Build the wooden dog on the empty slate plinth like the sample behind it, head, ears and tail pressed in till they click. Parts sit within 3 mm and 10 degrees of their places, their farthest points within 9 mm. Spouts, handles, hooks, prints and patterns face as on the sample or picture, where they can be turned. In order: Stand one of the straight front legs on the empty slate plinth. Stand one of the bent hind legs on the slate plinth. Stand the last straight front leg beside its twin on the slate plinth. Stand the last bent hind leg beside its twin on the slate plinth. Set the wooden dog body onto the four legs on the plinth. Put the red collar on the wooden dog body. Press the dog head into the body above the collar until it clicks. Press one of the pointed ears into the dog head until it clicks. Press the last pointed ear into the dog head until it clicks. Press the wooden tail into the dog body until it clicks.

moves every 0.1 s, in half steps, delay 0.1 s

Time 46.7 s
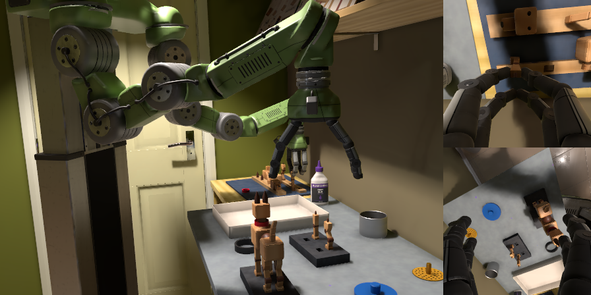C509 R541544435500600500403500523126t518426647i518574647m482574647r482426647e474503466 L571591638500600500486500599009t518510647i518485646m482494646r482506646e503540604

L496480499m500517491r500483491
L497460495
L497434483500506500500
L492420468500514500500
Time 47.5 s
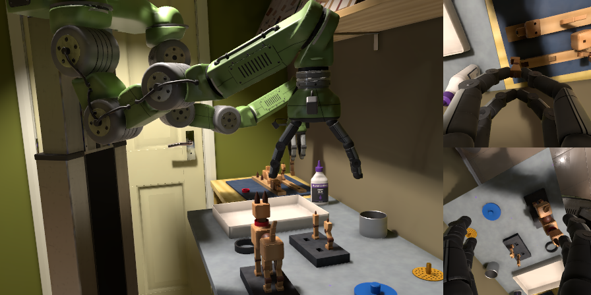C509 R541544435500600500403500523126t518426647i518574647m482574647r482426647e474503466 L569573627501600501502499600009t518510646i518485646m482495645r482505645e500533599

L478470386500564502500
L478478388500568502500
L479484392500572502500
L480490397500572502500
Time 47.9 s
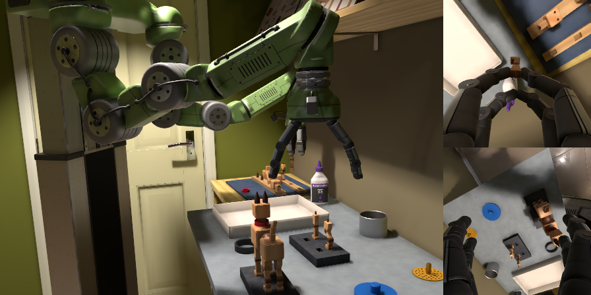C509 R541544435500600500403500523126t518426647i518574647m482574647r482426647e474503466 L565566605501600501544499590009t518510646i518485646m482495645r482505645e493529589

L480494401498572502500
L481494403498572502500
L481496405500570502500e489502473
L481498407500570500500e491506474
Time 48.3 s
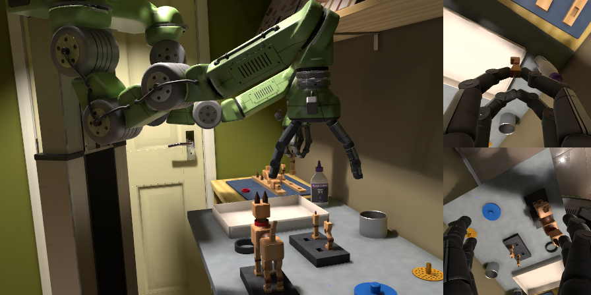C509 R541544435500600500403500523126t518426647i518574647m482574647r482426647e474503466 L562564584500600501583499556009t518510646i518485646m482495645r482505645e488526583

Re502498498 L482500409500570500500e496508475
L484496410498572502500e496498475
L482500409500572502500e498496475
L482498409500570500500e501498474
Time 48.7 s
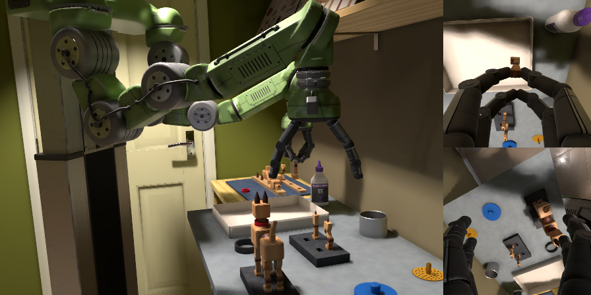C509 R541544434500600500403500523126t518426647i518574647m482574647r482426647e474503466 L558564565500600501600500509009t518510646i518485646m482495645r482505645e486527577

L481498407500570500500e503500472
L481498405498570502500e508498469
L482498401498570502500
L480498399500570502500
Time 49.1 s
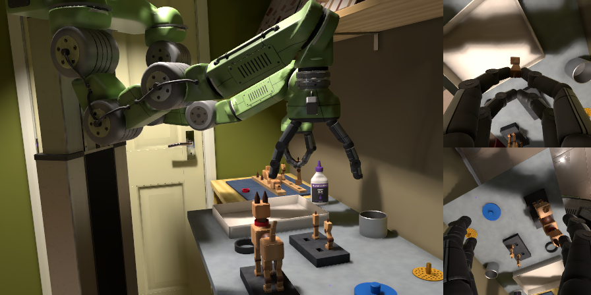C509 R541544434500600500403500523126t518426647i518574647m482574647r482426647e474503466 L555564546500600502591500459009t518510646i518485646m482495645r482505645e487526572

L479498394500570500500
L480498390498568500500
L480500390498562500500
L480508397500556500500
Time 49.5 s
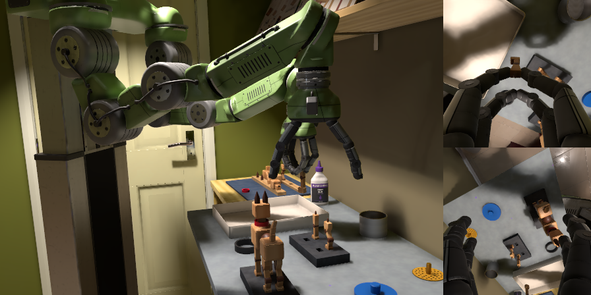C509 R541544434500600500403500523126t518426647i518574647m482574647r482426647e474503466 L551564524500600502561502421009t518510646i518485646m482495645r482505645e489524563

L483530414500544500500
L486554432498532502500
L492576458498520500500e503534482
L494586477496514499500
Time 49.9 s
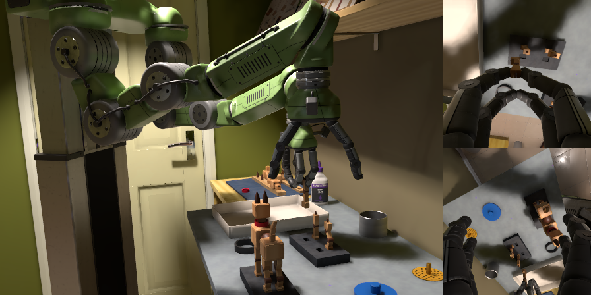C509 R541545434500600500403500523126t518426647i518574647m482574647r482426647e474503466 L548570505500600503531503405009t518510646i518485646m482495645r482505645e492525554

L498576491
L500554500498502500500
L499528504
hold
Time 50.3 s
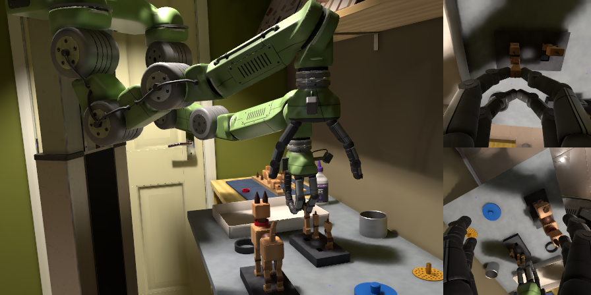C509 R541544434500600500403500523126t518426647i518574647m482574647r482426647e474503466 L547585501500600502524502403009t518510646i518485646m482495645r482505645e491532553

hold
L500498502
hold
L499502504
L499506504
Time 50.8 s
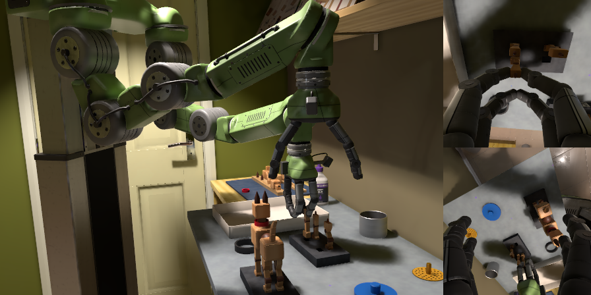C509 R541544434500600500403500523126t518426647i518574647m482574647r482426647e474503466 L547586502500600502525502403009t518510646i518485646m482495645r482505645e491532553

L497506504
L498502502
L498504502
L500508502
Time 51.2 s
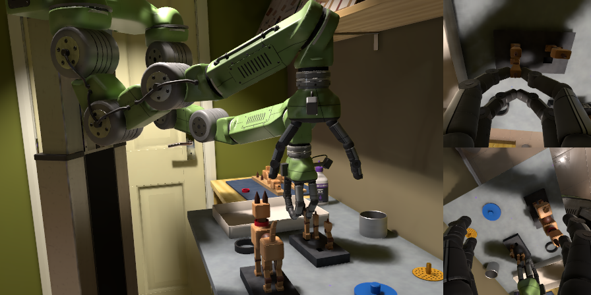C509 R541544434500600500403500523126t518426647i518574647m482574647r482426647e474503466 L547588502500600502525502403009t518510646i518485646m482495645r482505645e491533553

L500510502
L500508502
L498508502
L498508502
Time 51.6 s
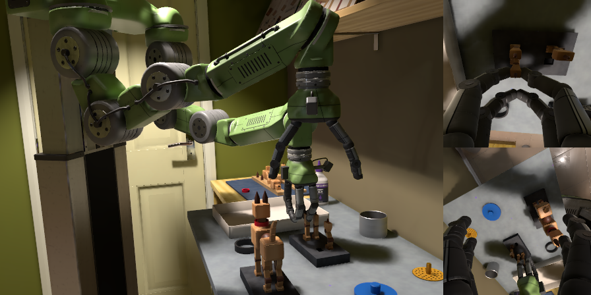C509 R541544434500600500403500523126t518426647i518574647m482574647r482426647e474503466 L547590502500600502525502403009t518510646i518485646m482495645r482505645e491534553

hold
hold
hold
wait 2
L499500504
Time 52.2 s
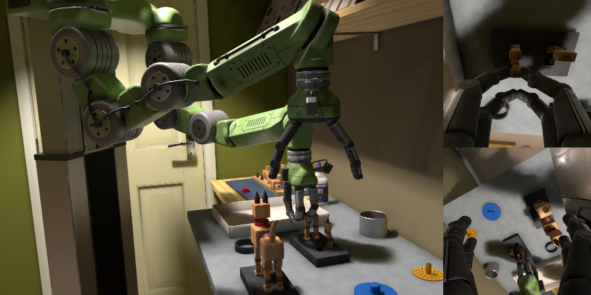C509 R541544434500600500403500523126t518426647i518574647m482574647r482426647e474503466 L547591502500600502525502403009t518510646i518485646m482495645r482505645e491534553

L499500506
hold
hold
hold
L498498502t500493497i500511496m500509496r500491496
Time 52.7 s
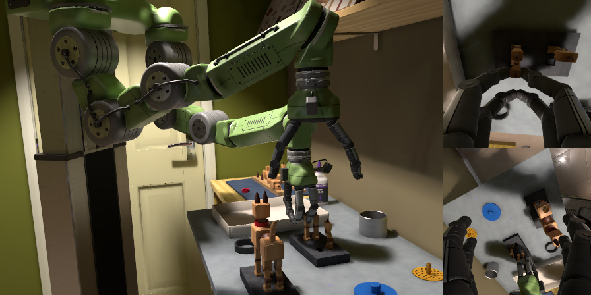C509 R541544434500600500403500523126t518426647i518574647m482574647r482426647e474503466 L547591502500600502525502403008t518510646i518485646m482495645r482505645e491535554

Lt500501500i500501500m500501500r500499500
Li500499500m500499500r500501500
L500498502t500501500i500498500m500499500r500501500
Lt500501499i500498499m500498499r500502499
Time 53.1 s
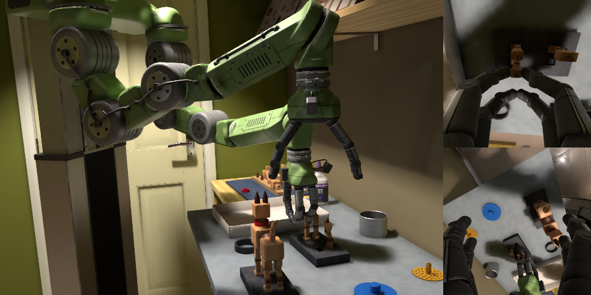C509 R541544434500600500403500523126t518426647i518574647m482574647r482426647e474503466 L547591502500600502525502403012t518512647i518484647m482493646r482507646e491535554

L500496502t500502500i500498500m500498500r500502500
L499482504t500508500i500492500m500489500r500511500
L500464512500496500500t500513500i500487500m500483501r500517501
L502448535500488500500t500517500i500483500m500479501r500521501
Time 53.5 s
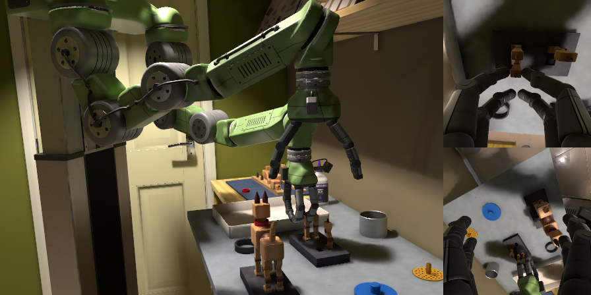C509 R541544434500600500403500523126t518426647i518574647m482574647r482426647e474503466 L547589503500600502525502403018t518515646i518480647m482490646r482511646e491534554

L505442562500480500500t500515500i500485500m500482501r500518501
L508446587500470500500i500492500m500488500r500512500
L510454601500462500500i500498500
L510464610500454500500i500502500
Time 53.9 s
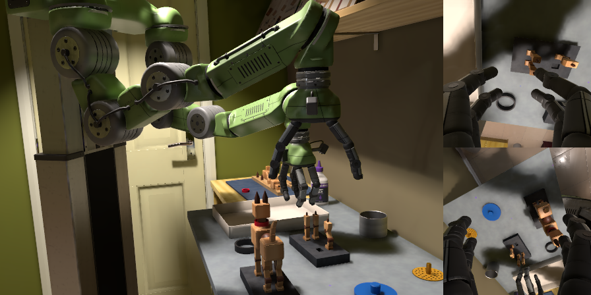C509 R541544434500600500403500523126t518426647i518574647m482574647r482426647e474503466 L549579513500600501537501407054t518533646i518463647m482468647r482532647e489531560

L512470612502450500500
L513476614502444500500
Re502498498 L513480614502442500500e489504537
Re502496498 L511484616502438500500e492508535
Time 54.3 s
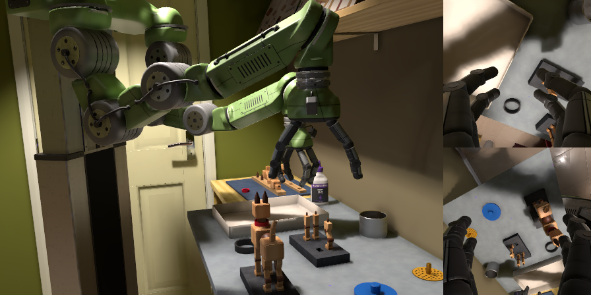C509 R541544434500600500403500523126t518426647i518574647m482574647r482426647e474503466 L551572536500600501567500426054t518535646i518465647m482465647r482535647e485530569

L511484616502434498500
L511486616502432498500
L512488614500430500500
L512490612500430500500
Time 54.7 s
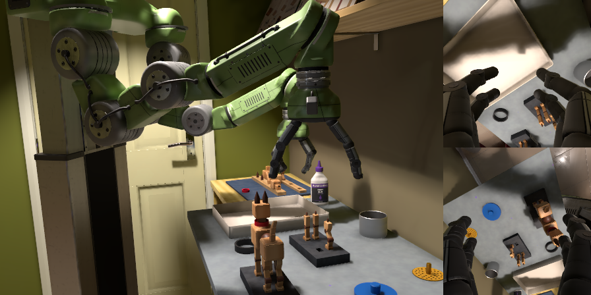C509 R541544435500600500403500523126t518426647i518574647m482574647r482426647e474502466 L554569559501600501593500462053t518535646i518465647m482465647r482535647e482531576

L512490612502430500500
L513490608502432500500
L511490606500432498500
L511490606500430498500
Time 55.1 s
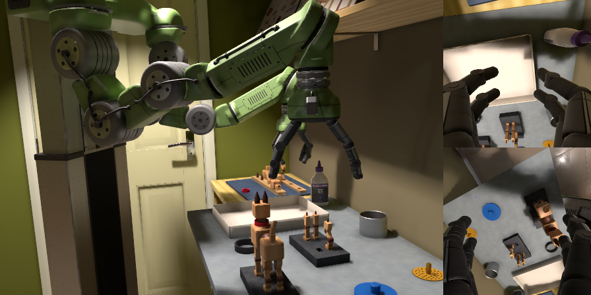C509 R541544435500600500403500523126t518426647i518574647m482574647r482426647e474503466 L557567582500600501599500511053t518535646i518465647m482465647r482535647e484531582

L509490605502430500500
L511488608502432500500
L511490608502432500500e528486536
Re504506499 L510490610500432498500e527478540
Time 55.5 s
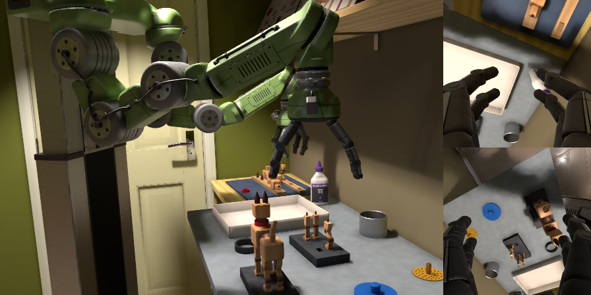C509 R541544435500600500403500523126t518426647i518574647m482574647r482426647e474503466 L559565603500600500582500557053t518535646i518465647m482465647r482535647e489530588

L510490610500432498500e531476542
L510492612502434498500e534478547
L512494612502436498500
L512498614502438498500
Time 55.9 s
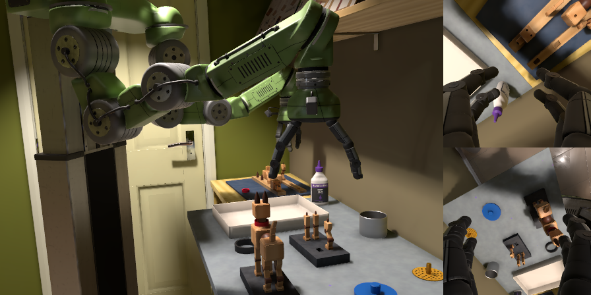C509 R541544435500600500403500523126t518426647i518574647m482574647r482426647e474503466 L562563626500600500546500589053t518535646i518465647m482465647r482535647e495525597

L512502614500440498500
L512508612500446498500
L512516610502450498500
L511526606502456500500
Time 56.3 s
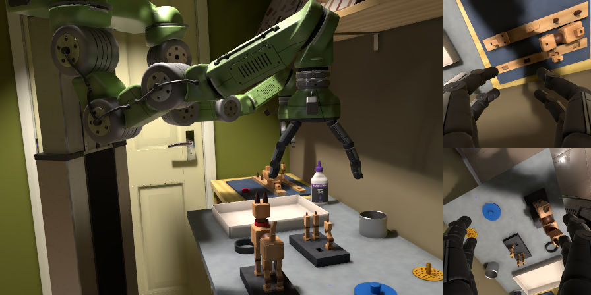C509 R541544435500600500403500523126t518426647i518574647m482574647r482426647e474503466 L565564650500600499505501600053t518535646i518465647m482465647r482535647e503524610

L510538599502460498500
L509554581502470498500
L508566558502480498500
L502560531502490498500
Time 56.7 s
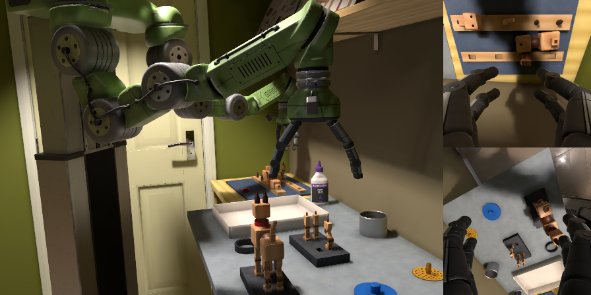C509 R541544435500600500403500523126t518426647i518574647m482574647r482426647e474503466 L567572671499600499476501597053t518535646i518465647m482465647r482535647e509525623

L500546510503496496500
L500524500
L499508496
hold
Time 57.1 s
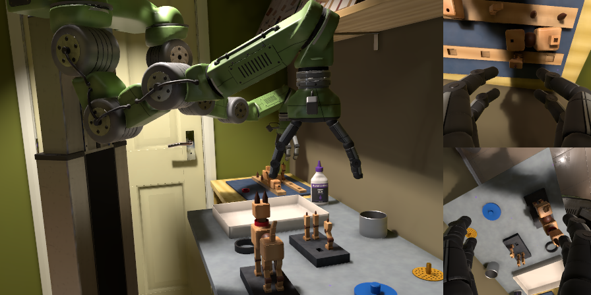C509 R541544435500600500403500523126t518426647i518574647m482574647r482426647e474503466 L568582675500600500471500596053t518535646i518465647m482465647r482535647e509528625

hold
hold
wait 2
L497496495
hold
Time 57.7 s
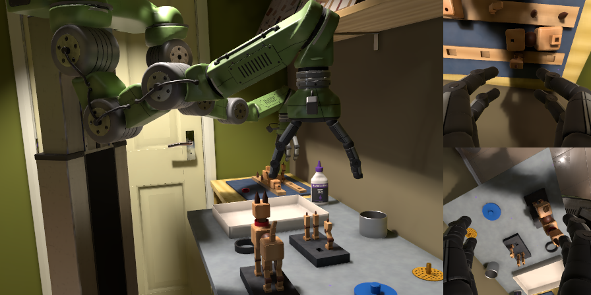C509 R541544435500600500403500523126t518426647i518574647m482574647r482426647e474503466 L568583675500600500471500596053t518535646i518465647m482465647r482535647e509528624

hold
hold
L498512498500504500500t500495500i500505500m500505500r500495500
L498524498500508500500
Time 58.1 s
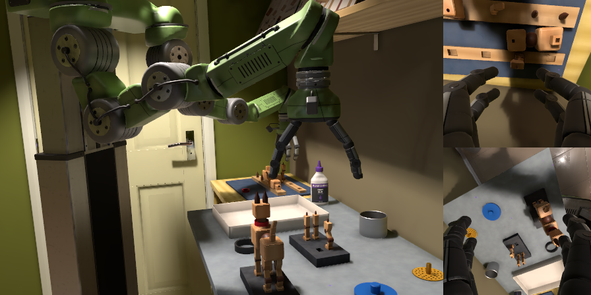C509 R541544435500600500403500523126t518426647i518574647m482574647r482426647e474503466 L568583674500600500472500596053t518534646i518465647m482465647r482535647e509528624

L498534498t500495500i500505500m500505500r500495500
L498532500500504500500t500495500i500505500m500505500r500495500
L496526497t500495500i500505500m500505500r500495500
L496516497t500495500i500505500m500505500r500495500
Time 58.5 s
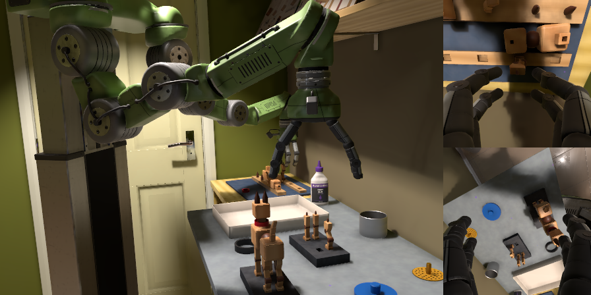C509 R541544435500600500403500523126t518426647i518574647m482574647r482426647e474503466 L568590674500600500476500597040t518528646i518472647m482472647r482529647e509530624

Lt500495500i500505500m500505500r500495500
Lt500495500i500505500m500505500r500495500
Lt500495500i500505500m500505500r500495500e504482503
Lt500495500i500505500m500505500r500495500
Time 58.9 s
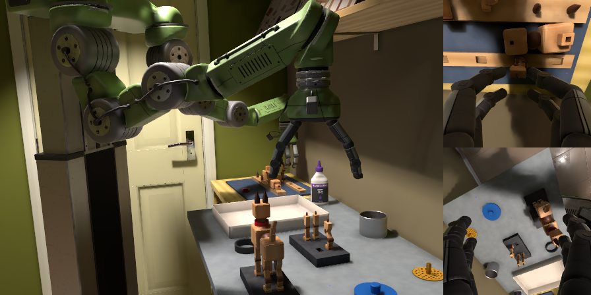C509 R541544435500600500403500523126t518426647i518574647m482574647r482426647e474503466 L568591674500600500476500597028t518521646i518477647m482478647r482523647e509531624

Lt500495500i500505500m500505500r500495500
Lt500495500i500505500m500505500r500495500
Lt500501500i500501500m500505500r500495500
Lt500501500m500505500r500495500
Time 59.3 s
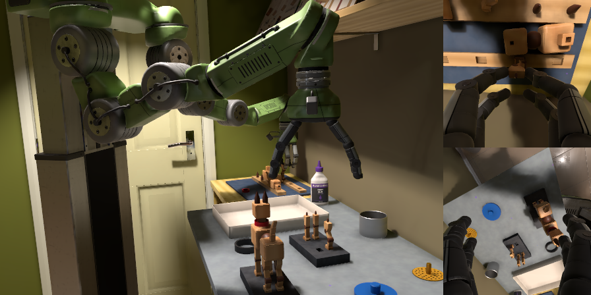C509 R541544435500600500403500523126t518426647i518574647m482574647r482426647e474503466 L568591674500600500476500597020t518517647i518481647m482483647r482517647e509530624

Lm500505500r500495500
Lm500505500r500495500
Lm500505500r500495500
Lm500505500r500495500
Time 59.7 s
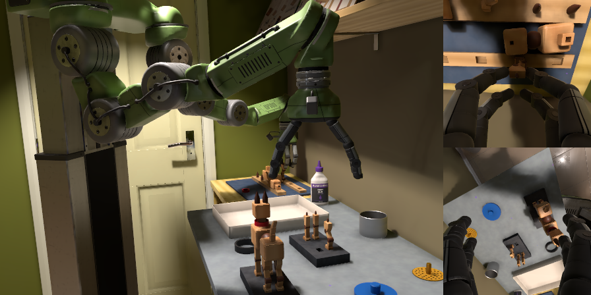C509 R541544435500600500403500523126t518426647i518574647m482574647r482426647e474503466 L568591674500600500476500597022t518519647i518481647m482489647r482511647e509530624

Lm500505500r500495500
Lt500498499i500503499m500502499r500498499
Lt500492497i500511496m500508496r500492496
Lt500487495i500519492m500515491r500484491
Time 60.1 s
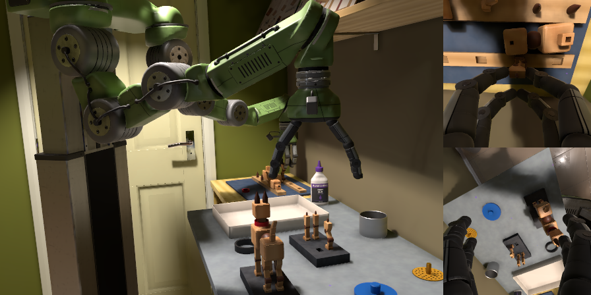C509 R541544435500600500403500523126t518426647i518574647m482574647r482426647e474503466 L568591674500600500476500597021t518518647i518481647m482493647r482507647e509530624

Lt500484494i500523490m500519489r500481489
Lt500485494i500522491m500518490
L498494500
L498480500
L497462495500502500500r500482491
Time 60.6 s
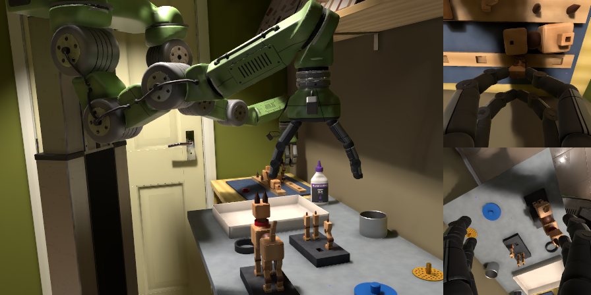C509 R541544435500600500403500523126t518426647i518574647m482574647r482426647e474503466 L568591674500600500476500597017t518516646i518483646m482495645r482505645e509530624

L495444481500506500500
L493434460500512500500
L490438431500522500500
L490448409500530500500
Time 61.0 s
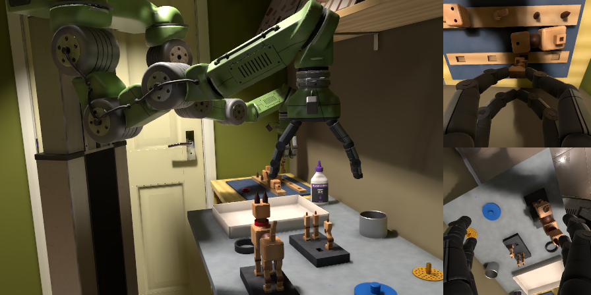C509 R541544435500600500403500523126t518426647i518574647m482574647r482426647e474503466 L567579669500600501481499598017t518516646i518483646m482495645r482505645e508529622

L489464392500538502500
L488474388500542502500
L487482386498546502500
L487486386498550502500
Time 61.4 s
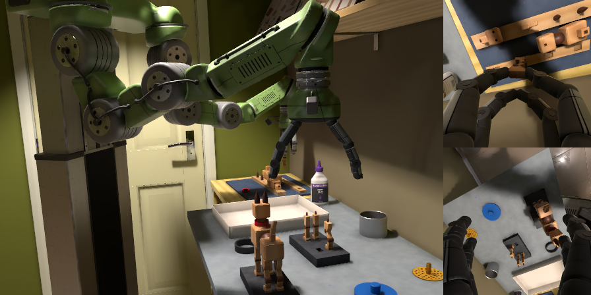C509 R541544435500600500403500523126t518426647i518574647m482574647r482426647e474503466 L565572648501600501508498600017t518516646i518483646m482495645r482505645e503531609

L487490384498554502500
L489490384500556502500
L489490384500560502500
L487490384500560502500
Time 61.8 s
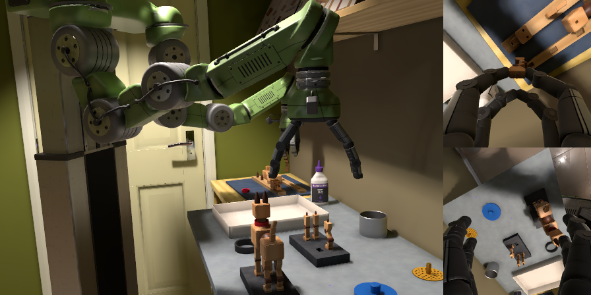C509 R541544435500600500403500523126t518426647i518574647m482574647r482426647e474503466 L563570625501600501544498590017t518516646i518483646m482495645r482505645e496531597

L487490384498562502500
L487488386498564502500
L488488386498566502500
L488490386500566502500
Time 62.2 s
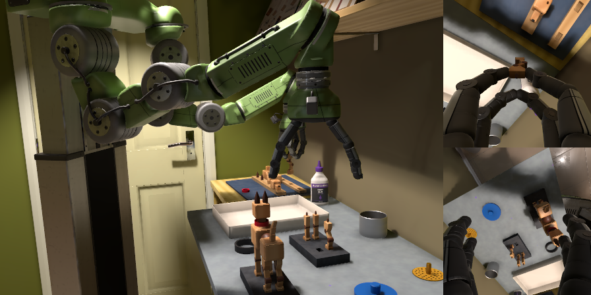C509 R541544435500600500403500523126t518426647i518574647m482574647r482426647e474503466 L561568601500600501579499562017t518516646i518483646m482495645r482505645e489530588

L488490386500566500500
L487490386498568500500e491500470
L488488388498568502500e499500471
L488490388498566502500e505498470
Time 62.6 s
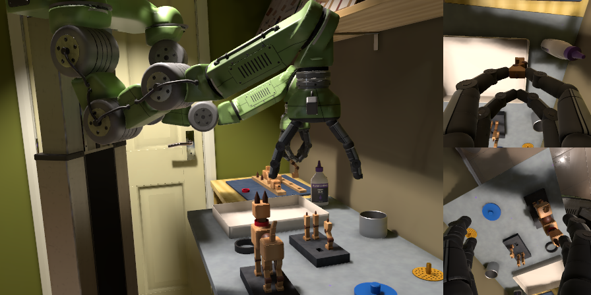C509 R541545435500600500403500523126t518426647i518574647m482574647r482426647e474503466 L559566578501600501598499518017t518516646i518483646m482495645r482505645e486528581

L488488388500566500500e508496469
L486490388500564502500
L488488388498564502500
L488488388498562500500
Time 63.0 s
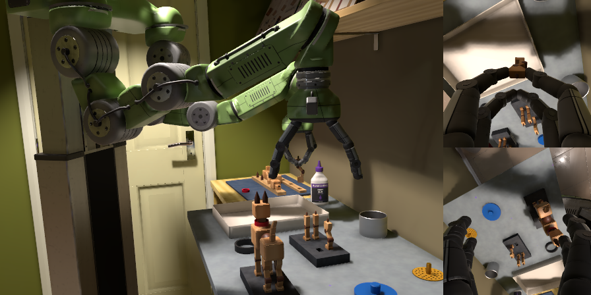C509 R541544435500600500403500523126t518426647i518574647m482574647r482426647e474503466 L557564554500600502596501472017t518516646i518483646m482495645r482505645e487527575

L488488388498560500500
L488488388498558500500
L490488388498556500500
L490488390500554500500
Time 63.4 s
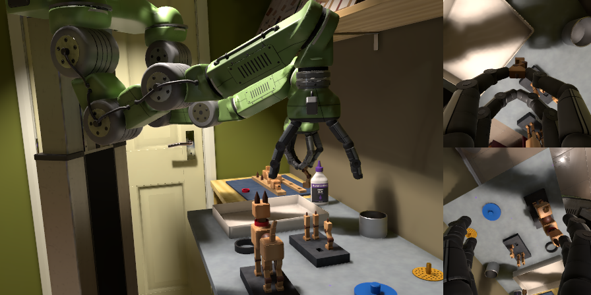C509 R541544434500600500403500523126t518426647i518574647m482574647r482426647e474503466 L555562531500600502575501434017t518516646i518483646m482495645r482505645e490524567

L488490390498550502500
L488496388498548500500
L490510390498544500500
L491526397498538500500
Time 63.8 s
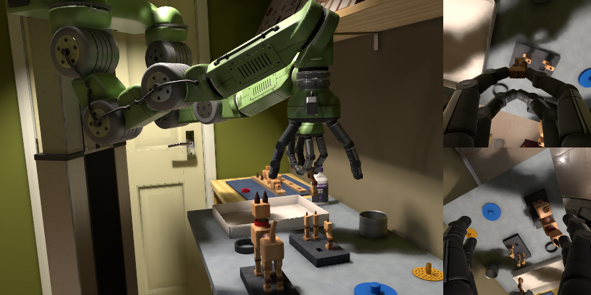C509 R541544434500600500403500523126t518426647i518574647m482574647r482426647e474503466 L553561508500600502547502412017t518516646i518483646m482495645r482505645e494520555

L490550409498530500500
L491572425498524500500
L495586450498516500500e507532475
L499586471496510499500
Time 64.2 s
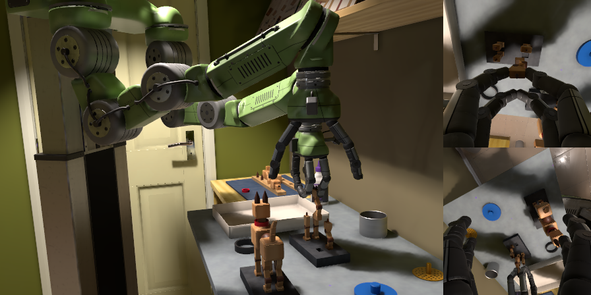C509 R541545434500600500403500523126t518426647i518574647m482574647r482426647e474503466 L551573490500600503527503404017t518516646i518483646m482495645r482505645e498523544

L500570490
L500550500
L501526504498500498500
hold
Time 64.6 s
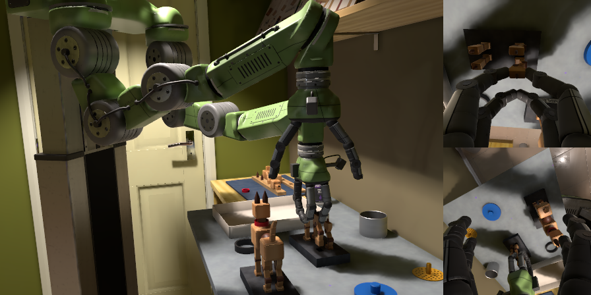C509 R541544434500600500403500523126t518426647i518574647m482574647r482426647e474503466 L551586487500600502524502403017t518516646i518483646m482495645r482505645e498528542

hold
hold
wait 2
L499500506
hold
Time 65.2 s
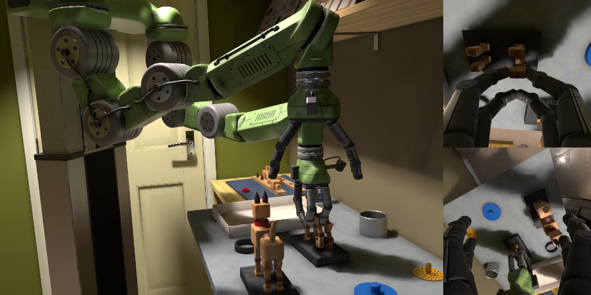C509 R541544434500600500403500523126t518426647i518574647m482574647r482426647e474503466 L551586487500600501524501403017t518516646i518483646m482495645r482505645e498529542

hold
L499498504
hold
hold
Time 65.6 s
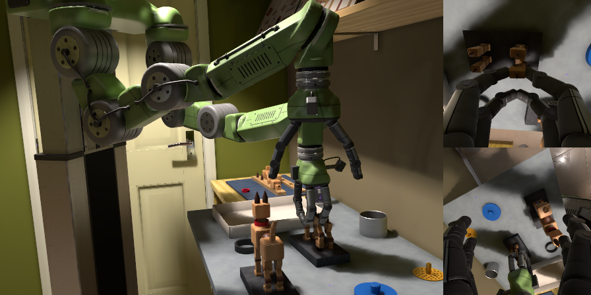C509 R541544434500600500403500523126t518426647i518574647m482574647r482426647e474503466 L551586488501600501524501403017t518516646i518483646m482495645r482505645e498529543

L498502502
L498506502498502500500
L498508502
L498508502
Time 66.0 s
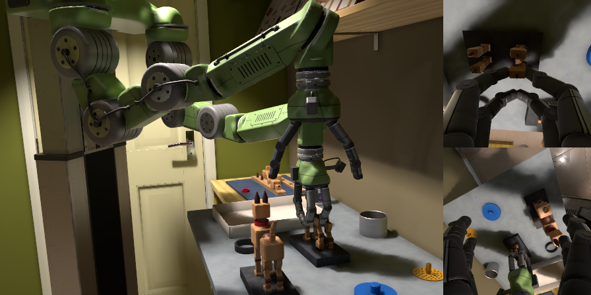C509 R541544434500600500403500523126t518426647i518574647m482574647r482426647e474503466 L551587488501600501523501403017t518516646i518483646m482495645r482505645e497530543

L498508502
L500510502
L500510502
L500508502
